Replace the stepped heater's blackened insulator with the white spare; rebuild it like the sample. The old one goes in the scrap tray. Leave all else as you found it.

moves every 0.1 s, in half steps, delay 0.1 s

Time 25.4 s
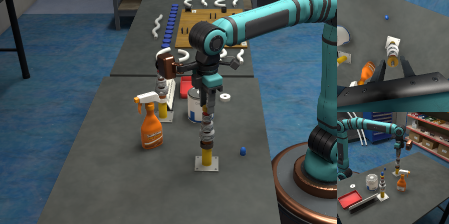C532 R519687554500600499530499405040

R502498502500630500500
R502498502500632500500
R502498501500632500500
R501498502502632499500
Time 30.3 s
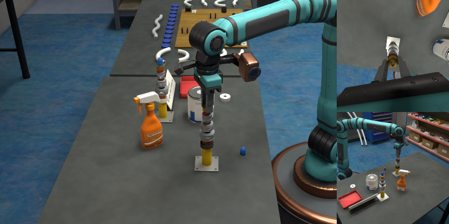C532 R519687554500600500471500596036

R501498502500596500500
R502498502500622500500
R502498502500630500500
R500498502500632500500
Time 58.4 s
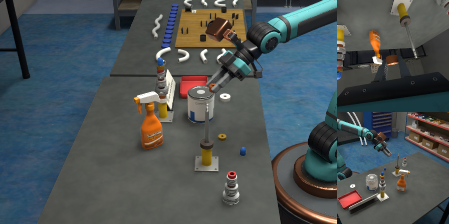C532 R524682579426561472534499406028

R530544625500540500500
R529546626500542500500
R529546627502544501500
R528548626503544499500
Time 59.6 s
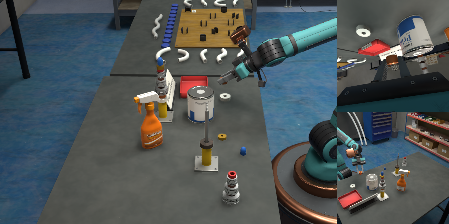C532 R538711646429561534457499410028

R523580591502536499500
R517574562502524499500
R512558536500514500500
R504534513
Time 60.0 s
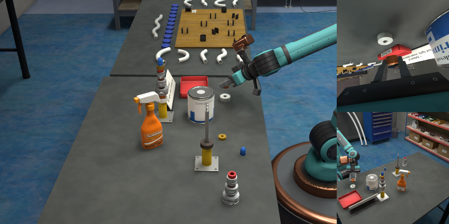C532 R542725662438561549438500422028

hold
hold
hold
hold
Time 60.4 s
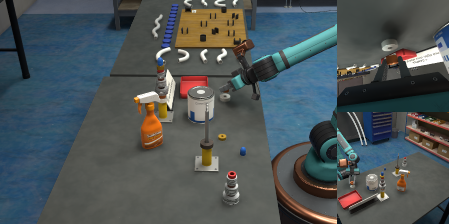C532 R543730664439562550436500423028

hold
hold
R501498497
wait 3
R501512502
R501526502
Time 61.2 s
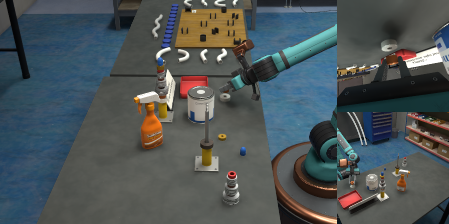C532 R543730664439562550436500423028

R499532503
R501526502502502499500
R501516502
hold
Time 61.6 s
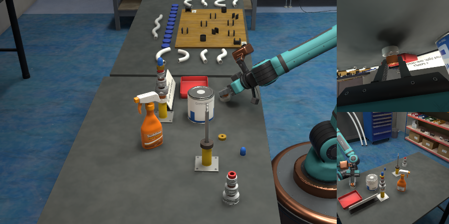C532 R542735664440562551436500424028

hold
hold
R503500501500500500525
hold
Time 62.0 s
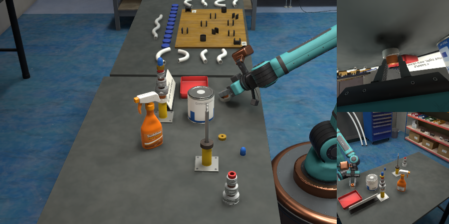C532 R542736664440561551435500424028

hold
hold
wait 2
R514494488500498500500
R529488473500494500500
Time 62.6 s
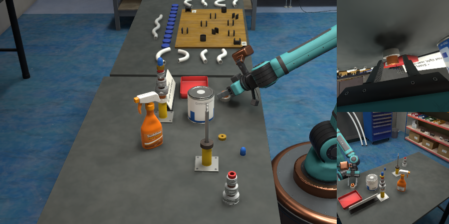C532 R543736664440561551435500424053

R545482456500490500500
R547476442498484501519
R532470424498476501500
R511462409500466500500
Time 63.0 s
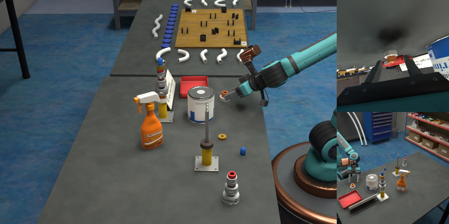C532 R550733656436561547441500419070

R489460399499460498500
R476462396499456498500
R468468393498454501500
R461470392498454500500
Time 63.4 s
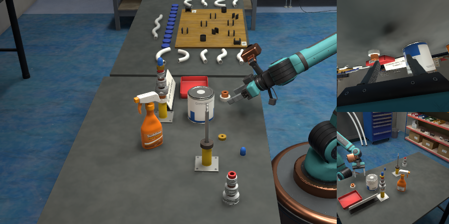C532 R548726638427562530462501407072

R456476389498454500500
R452482385498454500500
R451490382498454502500
R451494378498454502500
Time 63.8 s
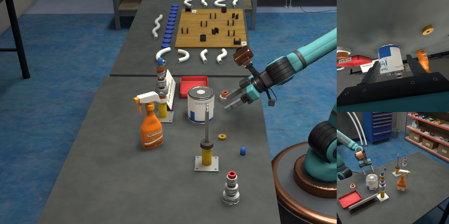C532 R540722617422562509489501401072

R454494374500454500500
R461494371498454500500
R468492368498452501500
R475490367497454501500
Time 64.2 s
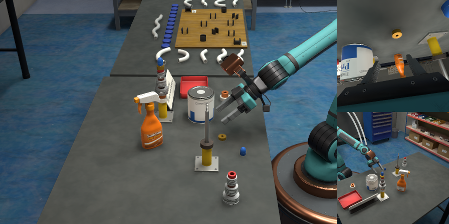C532 R532722595423562487518501402072

R483484364499454502500
R486484364499456502500
R480484373497462501500
R470488386497470500500
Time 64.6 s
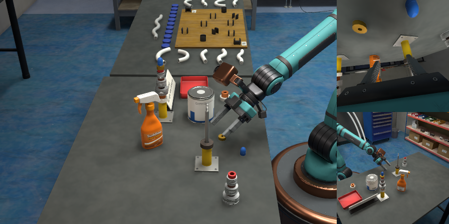C532 R529720571429562466544501410072

R457494412497482500500
R448500436499490501500
R447502457
R456504471
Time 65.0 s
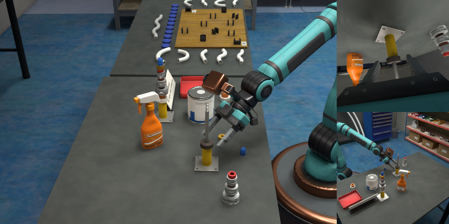C532 R521719555433562458553500415072

R473500482
hold
hold
hold
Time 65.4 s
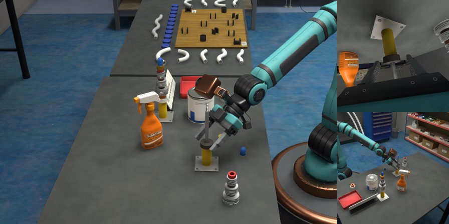C532 R516720552433561458554500416072

hold
R501498501500500500460
R501498501500500500460
R501498501500500500460
R501496501500500500460
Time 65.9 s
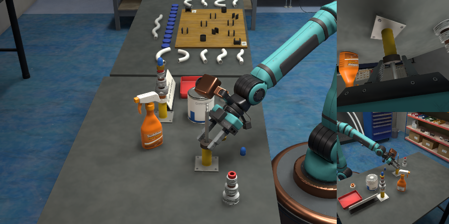C532 R516720552433561458554500416042

R501496501500500500490
R501496501500500500490
R501498501500500500490
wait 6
R504496501
hold
hold
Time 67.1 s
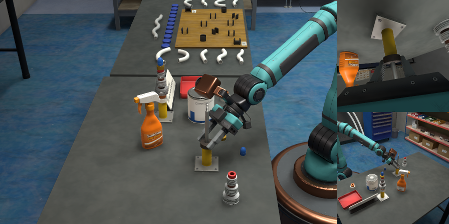C532 R516720552434562458554500416042

hold
R501478501
R501454501
R501422501
R503400500
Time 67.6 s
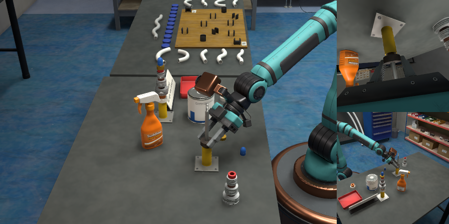C532 R516716552434562458554500416042

R501382501
R501378501
R501380501
R503382500
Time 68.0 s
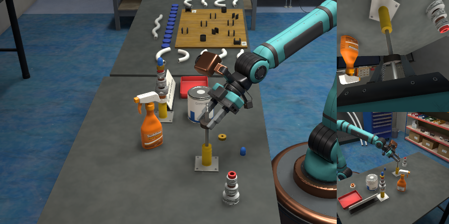C532 R516697552434562458554500416042

R503394500
R503410503
R500436511499502501500
R499460527499504501500
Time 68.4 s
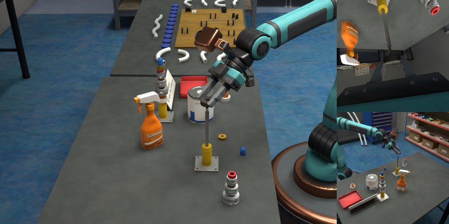C532 R516678552434562458554500416042

R499490558500508500500
R498512588500512500500
R499528610500516500500
R497538620500516500500
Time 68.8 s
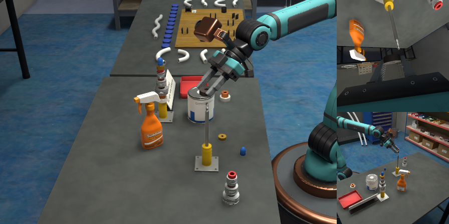C532 R516675561432562460550500413042

R498544623500516500500
R498546624502514501500
R499546625502514501500
R500546627503516500500
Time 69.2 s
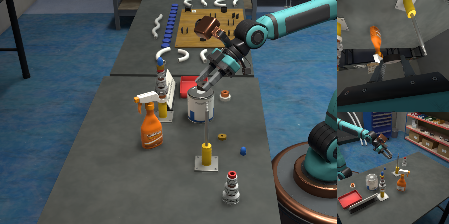C532 R515682583428561466542499409042

R500544627503516500500
R500544628503518500500
R498542629500518500500
R499544629500518500500
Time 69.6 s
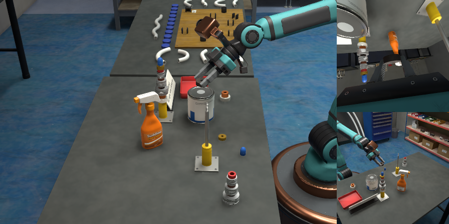C532 R515691606426561474533500406042

R498542629502518501500
R496542629503518499500
R496544627503518499500
R496544627501518498500
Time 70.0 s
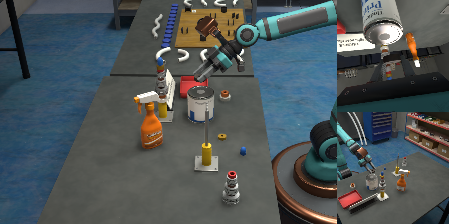C532 R514698629423561481523500403042

R496546628502518501500
R495546628502518501500
R493550626502518501500
R491552623501518498500
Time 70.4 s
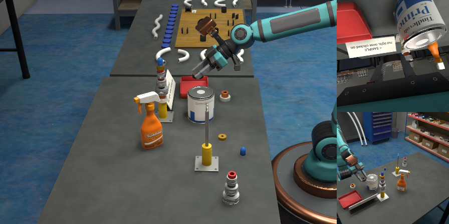C532 R513707652422561490513500401042

R492560620501516498500
R492566615502514501500
R495576598502512501500
R494582577502510501500
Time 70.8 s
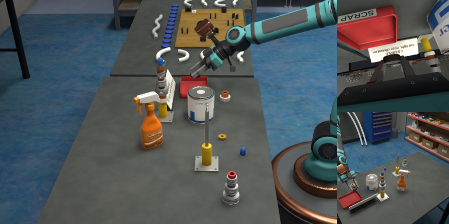C532 R511717674421561497503499400042

R497588545500508498500
R500584520
R503564505
R504540501
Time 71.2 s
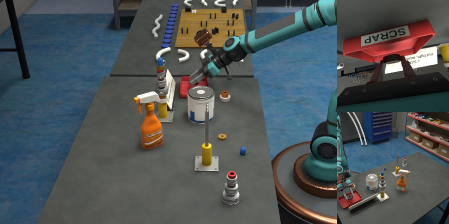C532 R510733684421562501498500400042

R502518498
hold
hold
hold
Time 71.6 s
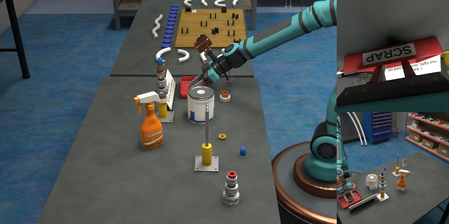C532 R510739684421562502498500400042

hold
hold
hold
R502498498
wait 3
R500496498500500500520
hold
hold
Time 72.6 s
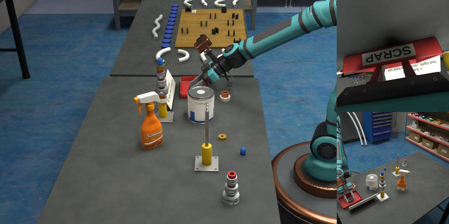C532 R510739684422562502498500400052

hold
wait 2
R502480500
R502458498
R507430497
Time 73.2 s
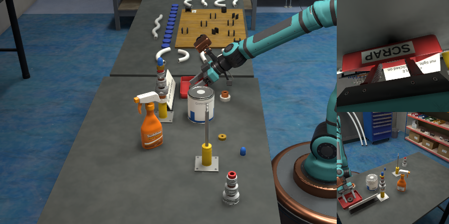C532 R510737684422562502498500400062

R511414496500504502510
R524418491502512502500
R540434483500520500500
R551454474500526500500
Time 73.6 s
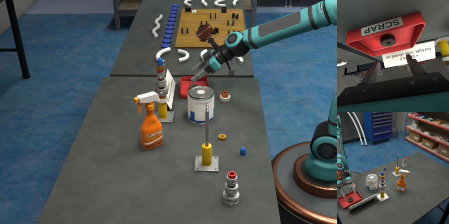C532 R513723683421562505494500400072

R556468474500526500500
R555482473500524500500
R551490475500522500500
R548492477500520500500
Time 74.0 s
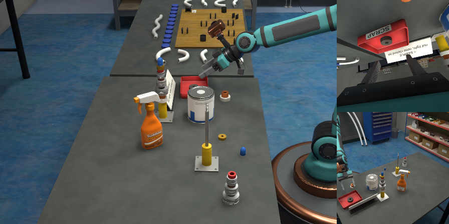C532 R522718678423562517478500402072

R550494475500520500500
R553492471500520500500
R556494466500522500500
R560504457500524500500
